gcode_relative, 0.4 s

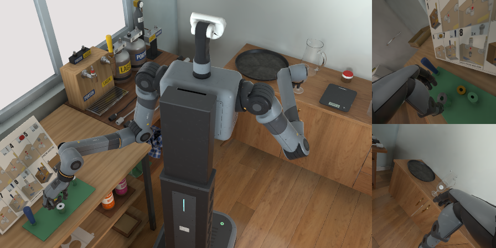R 512 -324 212, 0 0 -100, 100 0 0, 96, tips 17 -13 122, 29 106 123, 6 107 125, -18 107 121. L -351 492 83, 0 -1 -100, 84 -54 1, 44, tips 17 -16 124, 26 -77 125, 6 -77 125, -13 -40 67. Base. Camera -1064 -322 1395, 69 24 -68, 32 -95 -1

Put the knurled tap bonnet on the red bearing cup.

T2 G91 G1 X0.5 Y0.4 Z-5.0 A0.0 B0.0 C0.0 S44.0
